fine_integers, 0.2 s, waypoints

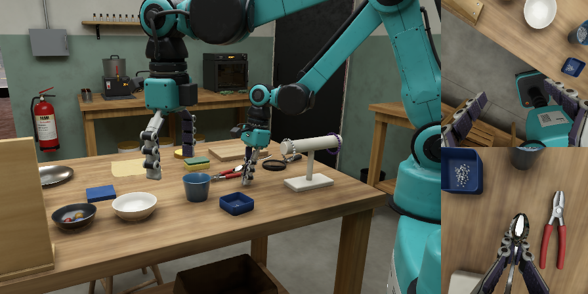R 501 -227 900, 13 13 -98, 72 -70 0, 1. L 525 177 1078, 0 0 -100, 0 -100 0, 116. Camera 236 688 1295, 34 -89 -29, -93 -36 0
50140,-22698,90035,-28147,-11923,-2646,95,52522,17708,107848,-31411,9,30,11600

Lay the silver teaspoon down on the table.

50105,-22660,90075,-28148,-11933,-2648,1295,52526,17723,107846,-31414,8,14,11600
